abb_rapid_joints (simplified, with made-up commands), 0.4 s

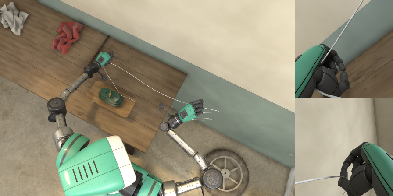R joints 109 53 -100 126 -17 -108 87, 547 -247 459, 80 -56 -22, 18 -13 98, 0, tips 17 40 106, 19 50 107, 6 45 63, -10 43 56, -22 42 51. L joints 65 54 -77 59 2 5 77, 709 406 62, 55 -8 -83, -82 13 -56, 0, tips 17 -39 106, 19 -55 108, 6 -43 74, -10 -40 66, -21 -39 60. Torso joints 259. Base. Camera -7 -182 1776, 32 13 -94, 46 -89 3
T_ROB_R: MoveAbsJ [109.5,53.1,-99.5,126.0,-17.3,-107.7,86.5], v10, fine, tool0;
T_ROB_R: g_MoveTo 0.0;
T_ROB_R: Set_thumb [17.4,39.9,106.2];
T_ROB_R: Set_index [19.4,49.9,107.3];
T_ROB_R: Set_middle [6.5,44.8,62.6];
T_ROB_R: Set_ring [-10.0,43.1,55.8];
T_ROB_R: Set_little [-21.8,41.7,50.9];
T_ROB_L: MoveAbsJ [65.2,54.3,-77.2,58.5,2.0,4.9,77.3], v10, fine, tool0;
T_ROB_L: g_MoveTo 0.0;
T_ROB_L: Set_thumb [17.4,-38.9,106.3];
T_ROB_L: Set_index [18.9,-55.5,108.2];
T_ROB_L: Set_middle [5.8,-43.4,74.1];
T_ROB_L: Set_ring [-10.3,-40.0,66.0];
T_ROB_L: Set_little [-21.2,-39.3,59.6];
Set_torso [258.6];
Set_base [0.0,0.0,0.0];

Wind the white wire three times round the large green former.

T_ROB_R: MoveAbsJ [109.5,53.2,-99.5,126.1,-17.3,-107.6,86.5], v10, fine, tool0;
T_ROB_R: Set_thumb [18.4,47.5,102.5];
T_ROB_R: Set_index [21.0,43.9,103.6];
T_ROB_R: Set_middle [6.4,44.1,63.2];
T_ROB_R: Set_ring [-9.9,42.7,55.8];
T_ROB_R: Set_little [-21.4,41.4,51.2];
T_ROB_L: MoveAbsJ [54.4,66.6,-70.6,73.5,3.5,1.0,76.0], v200, fine, tool0;
T_ROB_L: Set_thumb [17.4,-44.3,106.4];
T_ROB_L: Set_index [19.8,-48.6,107.3];
T_ROB_L: Set_middle [5.7,-43.5,74.3];
T_ROB_L: Set_ring [-10.4,-40.1,66.1];
T_ROB_L: Set_little [-20.7,-39.2,59.6];
Set_base [0.1,0.0,0.0];
